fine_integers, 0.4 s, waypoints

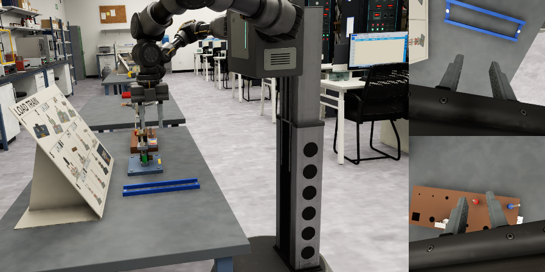R 524 -444 926, 55 16 -82, 28 -96 0, 30. L 497 264 992, 1 0 -100, -100 2 -1, 42. Base. Camera 566 1404 1242, -19 -95 -25, -98 21 -5
52421,-44374,92553,-28846,-4162,-9177,2971,49670,26399,99236,-21937,22465,-91,4183,0,0,0

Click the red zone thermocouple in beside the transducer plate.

52676,-44442,92338,-28848,-4156,-9130,2971,49933,26323,99104,-21951,22481,-46,4183,-3312,-26,150
